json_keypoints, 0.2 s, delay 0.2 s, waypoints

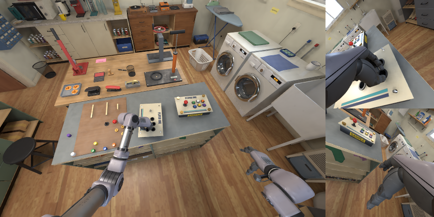R 401 -420 194, 0 0 -100, 100 0 0, 96, tips 15 -12 123, 26 105 124, 5 106 125, -16 106 122, -40 102 103. L 518 192 74, 2 -2 -100, -41 91 -2, 13, tips 15 -32 124, 22 -60 124, 5 -59 124, -11 -40 65, -27 -38 58. Base. Head 11 57. Camera 229 14 855, 53 11 -84, 20 -98 0
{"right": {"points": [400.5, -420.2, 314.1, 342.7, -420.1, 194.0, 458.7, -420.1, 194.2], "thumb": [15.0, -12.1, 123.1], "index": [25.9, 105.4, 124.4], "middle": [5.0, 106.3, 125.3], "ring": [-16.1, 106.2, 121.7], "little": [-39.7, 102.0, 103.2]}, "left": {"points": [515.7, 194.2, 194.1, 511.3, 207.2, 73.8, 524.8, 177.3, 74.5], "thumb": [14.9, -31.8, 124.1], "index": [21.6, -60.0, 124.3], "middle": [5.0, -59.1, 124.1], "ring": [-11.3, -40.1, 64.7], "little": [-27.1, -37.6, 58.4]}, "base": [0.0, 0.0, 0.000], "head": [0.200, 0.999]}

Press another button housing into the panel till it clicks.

{"right": {"points": [398.0, -420.7, 313.2, 340.0, -420.6, 193.2, 456.0, -420.6, 193.2]}, "left": {"points": [513.8, 193.6, 186.0, 509.7, 203.0, 66.0, 517.9, 184.8, 66.0], "thumb": [15.9, -45.1, 120.2], "index": [21.6, -55.4, 123.3], "middle": [5.0, -55.3, 122.4], "ring": [-11.4, -40.1, 60.6], "little": [-27.1, -37.5, 54.8]}, "base": [-0.4, -0.3, 0.001], "head": [0.197, 1.000]}
